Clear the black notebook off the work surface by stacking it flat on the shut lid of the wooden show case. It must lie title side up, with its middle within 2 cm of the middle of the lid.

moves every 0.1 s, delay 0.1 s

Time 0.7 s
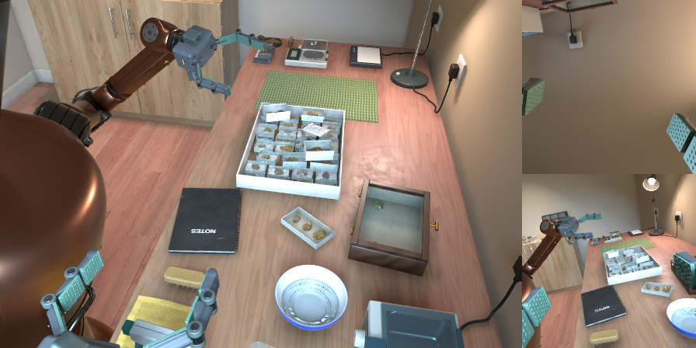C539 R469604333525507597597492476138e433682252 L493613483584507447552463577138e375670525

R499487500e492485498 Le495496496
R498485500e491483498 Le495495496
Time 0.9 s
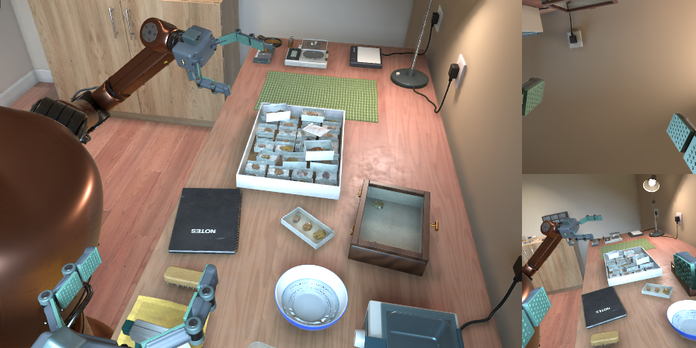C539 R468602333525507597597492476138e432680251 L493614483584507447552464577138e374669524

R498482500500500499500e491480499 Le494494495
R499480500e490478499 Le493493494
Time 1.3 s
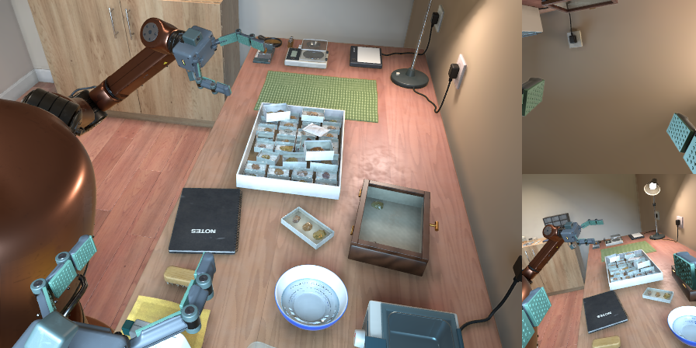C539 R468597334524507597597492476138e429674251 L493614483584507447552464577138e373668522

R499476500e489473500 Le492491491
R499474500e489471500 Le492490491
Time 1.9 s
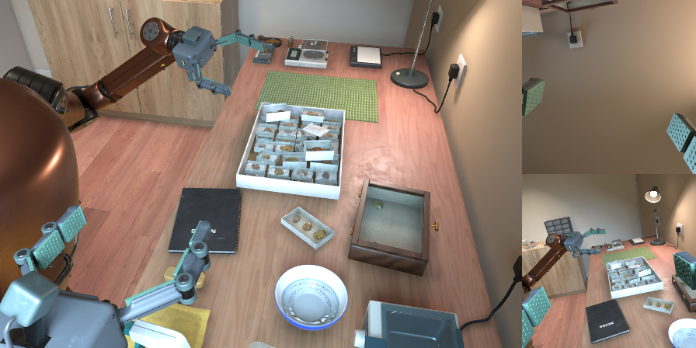C539 R468584334524507597597491476138e424660251 L493614483584507447552463577138e369664518

R500469500e491466499 L500500500e493488489
R499469500e491466499 Le493488488
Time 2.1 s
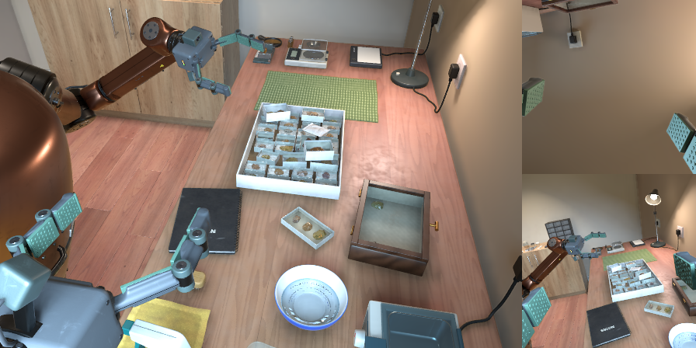C539 R468580333524507597597491476138e423655251 L492614483584507447552463577138e368662516

R500469500e491466499 Le493487488
R500470500e491467500 Le493487487
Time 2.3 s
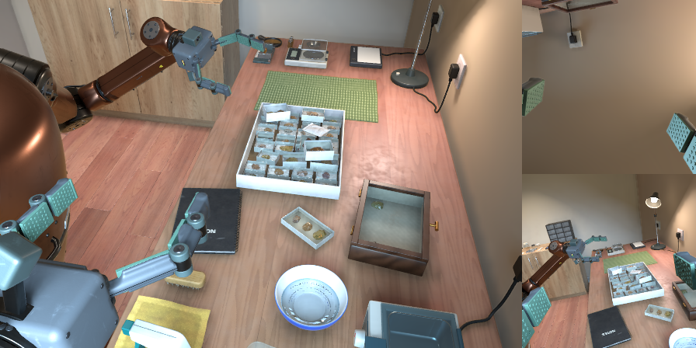C539 R468575334524507597597491476138e422649250 L493614483584507447552464577138e367660514

R500470500e491467500 Le493487487
R500471500e491468500 Le493487487
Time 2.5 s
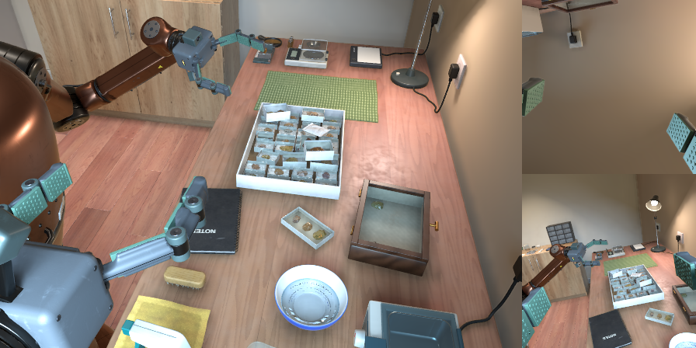C539 R468570334524507597597491476138e420644250 L493614483584507447552463577138e365659512

R500472500e491469500 Le493486487
R500473500e491470500 Le493486487
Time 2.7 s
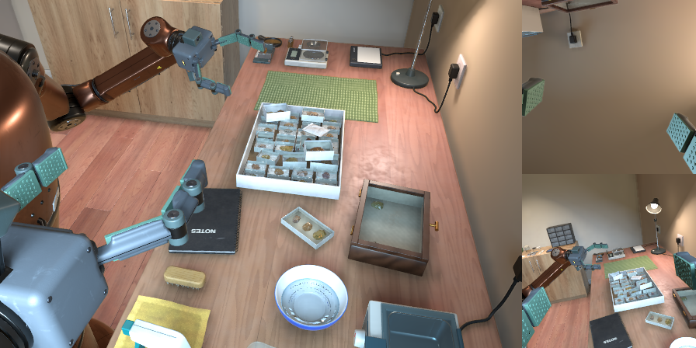C539 R468566334524507597597491476138e419639250 L493614483584507447552463577138e364657509

R500473499e491469500 Le494486487
R500473500e491470500 L499499500e494486487
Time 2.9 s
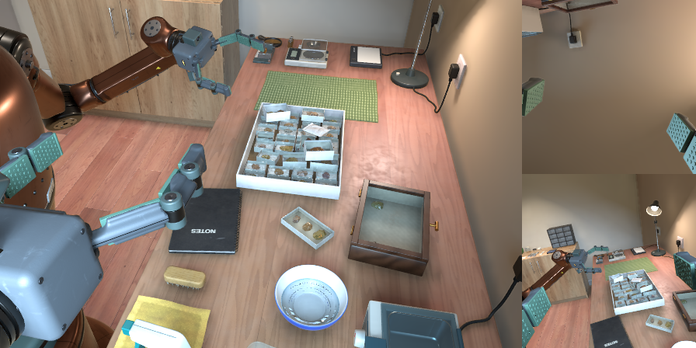C539 R468560334524507597597491476138e418634250 L493614483584507447552463577138e363654507

R500474500e491470500 Le495485487
R500475500e491470500 Le495484487
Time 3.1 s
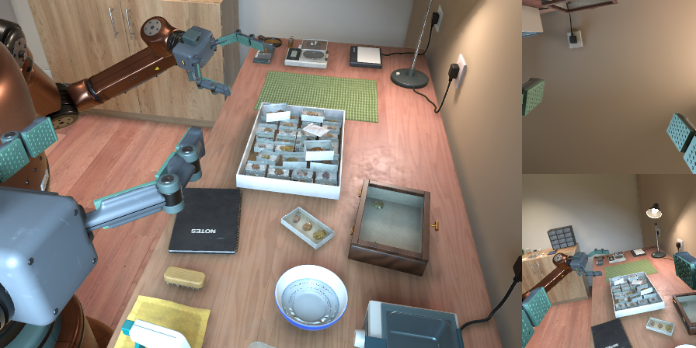C539 R468556334524507597597491476138e416629250 L492614483584507447552463577138e362652505

R500476500e491472501 Le495484487
R500478500e491473501 Le495484486
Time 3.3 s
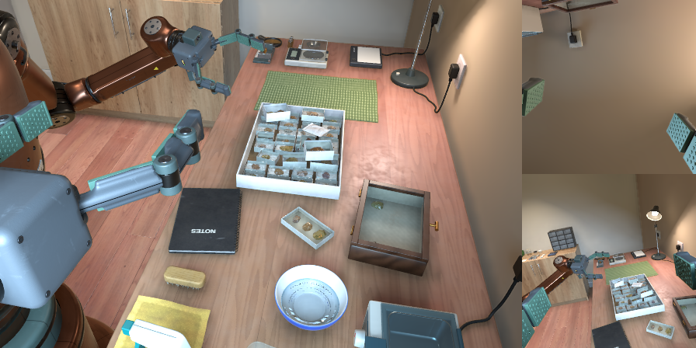C539 R468552334524507597597491476138e415624250 L492614483584507447552463577138e362650503

R500479500e491474501 L500499500e496484487
R501481500e492476500 Le496486489
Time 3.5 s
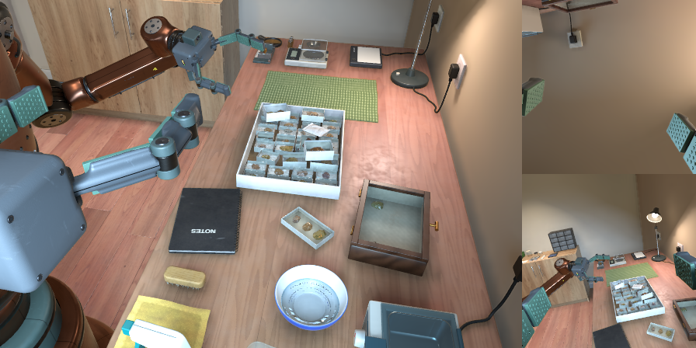C539 R468548334524507597597491476138e413619251 L492614483584507447552463577138e361648500

R501483499e493479499 Le497487491
R501485499e495482498 Le498490493
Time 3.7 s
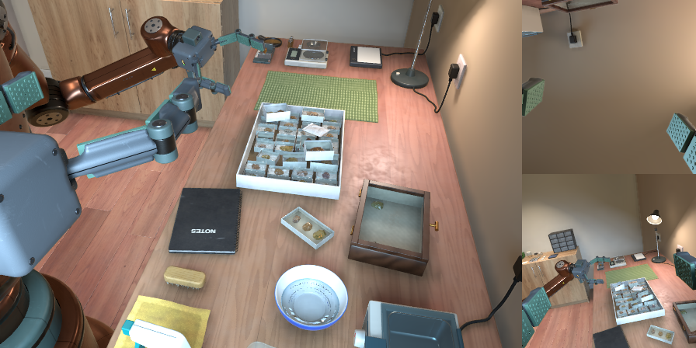C539 R468545334524507597597491476138e412615251 L492614483584507447552463577138e360645498

R500487500e496484498 Le498491494
R500489500500500501500e496486498
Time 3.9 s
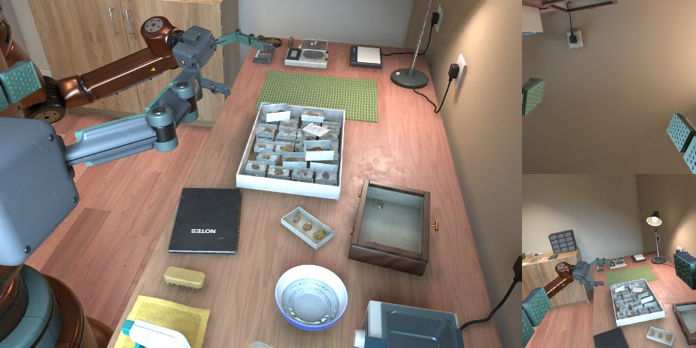C539 R468543333524507597597492476138e411612251 L492614483584507447552464577138e360643497

R500491500e496489498
R500494500e497491497 L500498500
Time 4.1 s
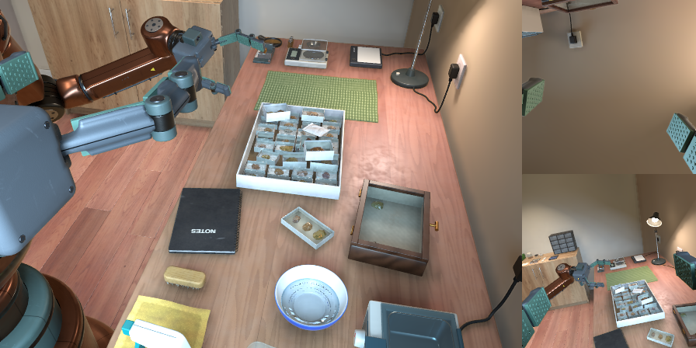C539 R468541333524507597597491476138e410610250 L492614483584507447552463577138e360642496

Re497494497
R500498500 L500499500
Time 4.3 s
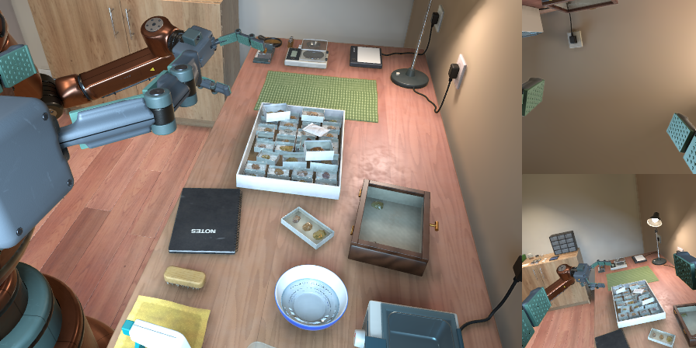C539 R468540333524507597597492476138e410608250 L492614483584507447552463577138e359641495

hold
hold
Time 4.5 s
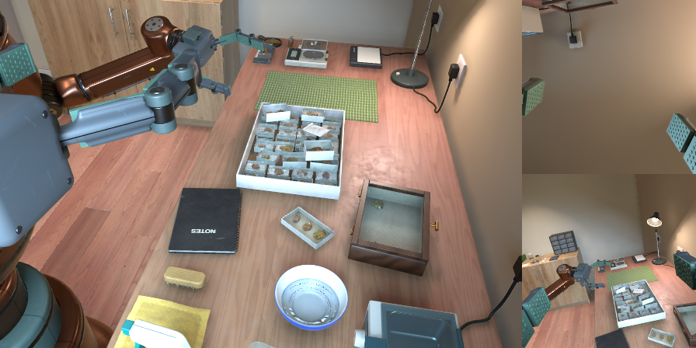C539 R469540333524507597597492476138e409608250 L492614483584507447552464577138e359641495

hold
L497502497502500500500
L495505492504501500500
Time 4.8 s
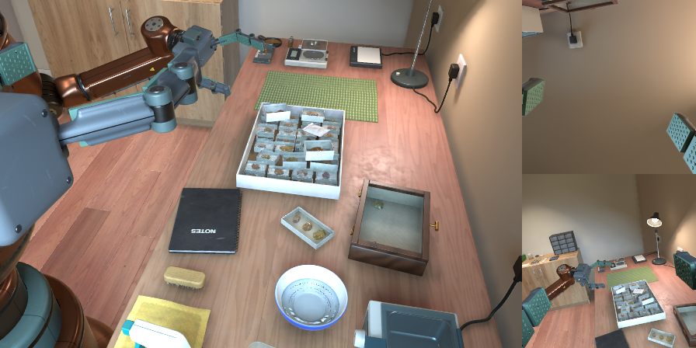C539 R469539333524507597597492476138e409608249 L492614483584507447552464577138e359641495

L489512483508503500500
L484518474511504501500
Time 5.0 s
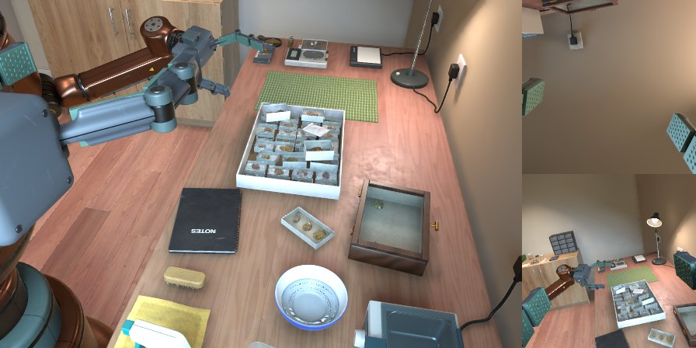C539 R469539333524507597597492476138e409608249 L492614482584508447552462577138e359641495

L478526465516506501500
L474532459519507501500
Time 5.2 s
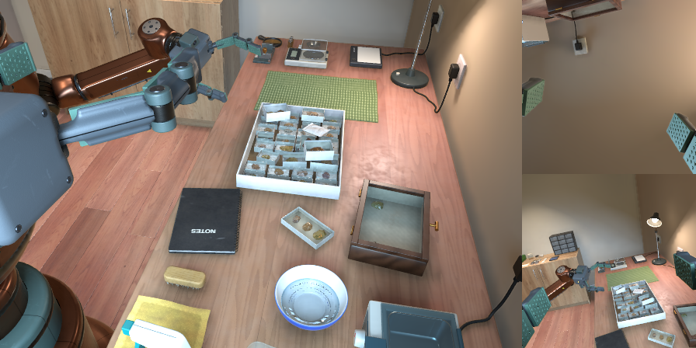C539 R469539333524507597597492476138e409608249 L490617479583511446554458573138e356641495

L471536456521508501500
L471538456522508502500
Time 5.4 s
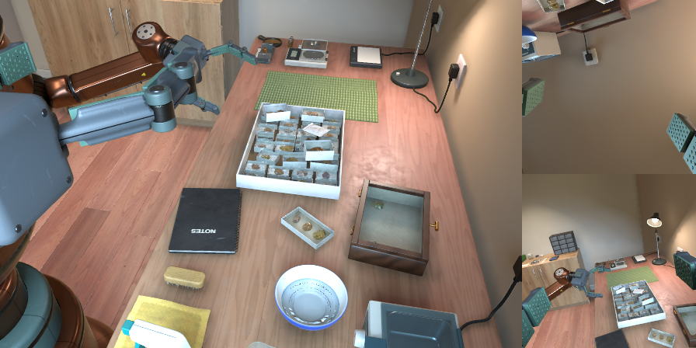C539 R469539333524507597597492476138e409608249 L486622473581517444556452567138e352640494

L471538458523509502500
L471538461523509502500
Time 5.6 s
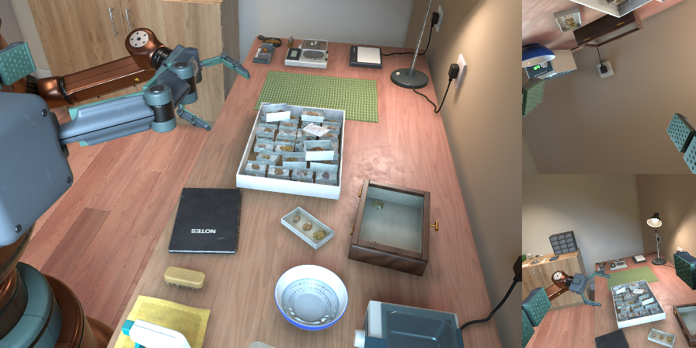C539 R469539333524507597597492476138e409608249 L481628465579524444559444558138e347640494

L471538464523509502500e480491503
L471538466522509502500
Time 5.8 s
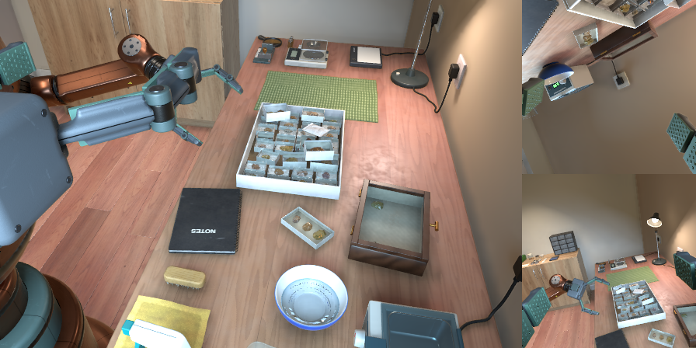C539 R469539333524507597597492476138e409608249 L477634459576533444562438548138e344638494

L472537469523509502500
L472537471523509502500
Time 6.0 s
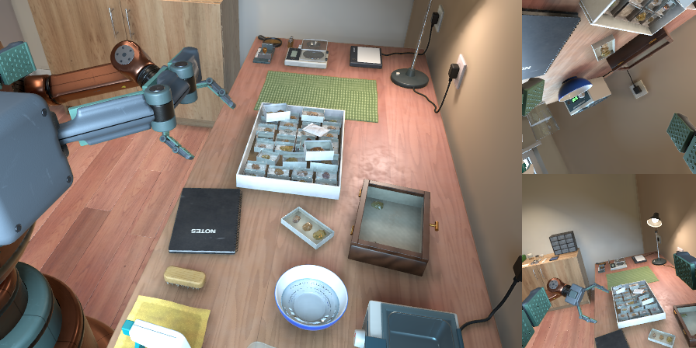C539 R469539333524507597597492476138e409608249 L473639454574539445564434539138e340637494

L473536474523508502500
L473535476522508502500
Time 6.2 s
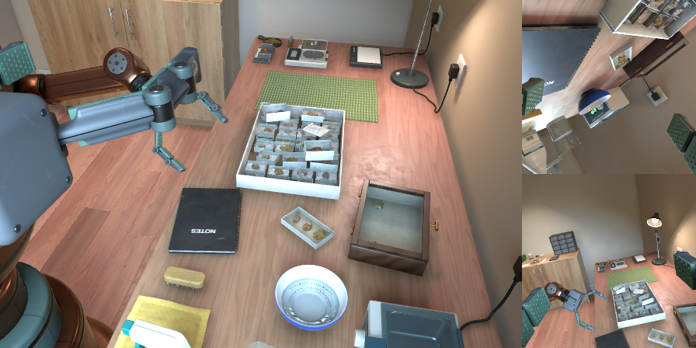C539 R469539333524507597597492476138e409608249 L468646448570548447567430524138e338635495

L474534477522508502500
L474533479522509502500e496499500
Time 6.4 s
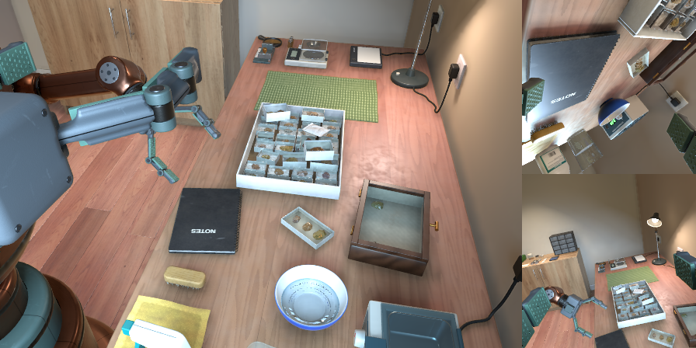C539 R469539333524507597597492476138e409608249 L463652444568555451568428513138e336634496

L475532481523509502500e498501498
L475530483523509502500
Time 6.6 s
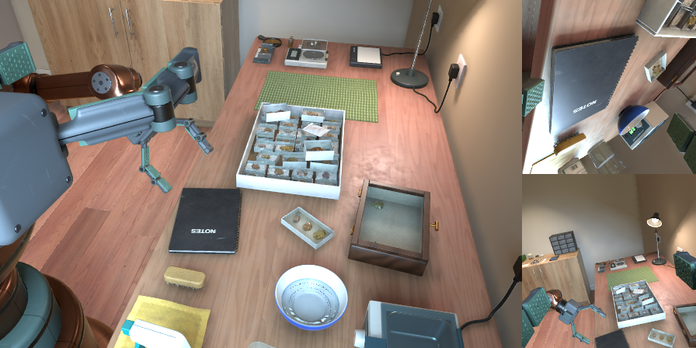C539 R469539333524507597597492476138e409608249 L459658440565562455569428500138e335633496

L475529484523508502500
L476530485521508502500
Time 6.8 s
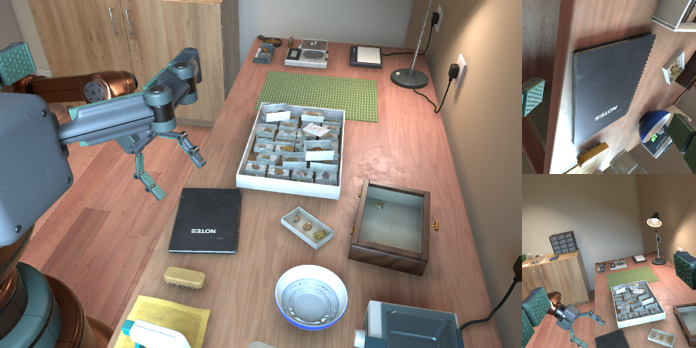C539 R469539333524507597597492476138e409608249 L455663437562568461569429487138e334634495

L482533489517506502500
L488535493511504502500
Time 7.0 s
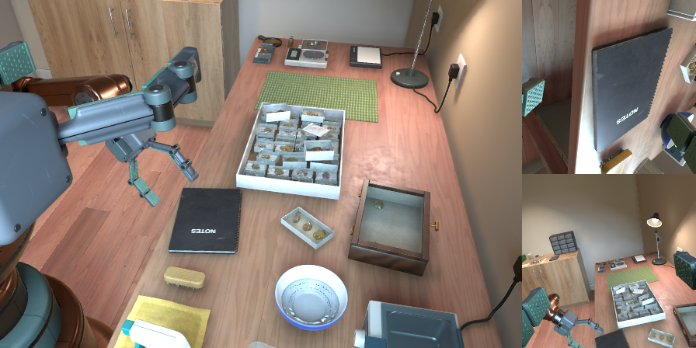C539 R468539333524507597597492476138e409608249 L451668435560573467569432476138e334634494

L494531497
L497523499502501501500e495501495
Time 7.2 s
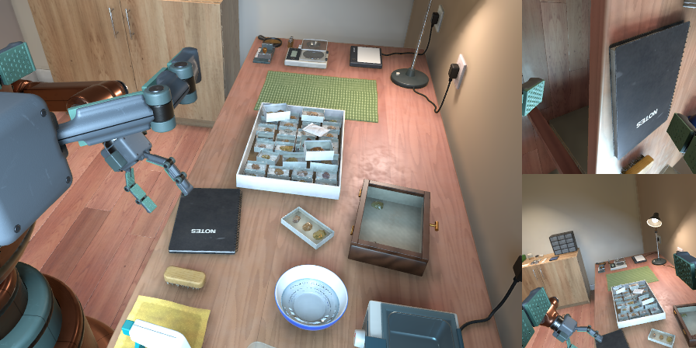C539 R469539333524507597597492476138e409608249 L449673433559576471569435468138e333635493

L499513500e496501496
hold
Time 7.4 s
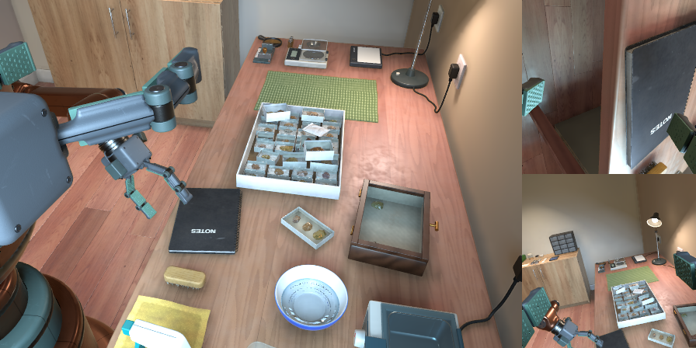C539 R469539333524507597597492476138e409608249 L448678433558576472569436467138e333635492

hold
hold
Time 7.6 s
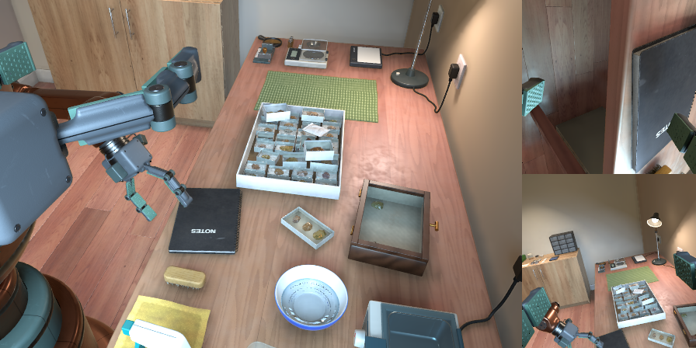C539 R468539333524507597597492476138e409607249 L448680433558577472569436466138e332635491

hold
L500501500
L500503500
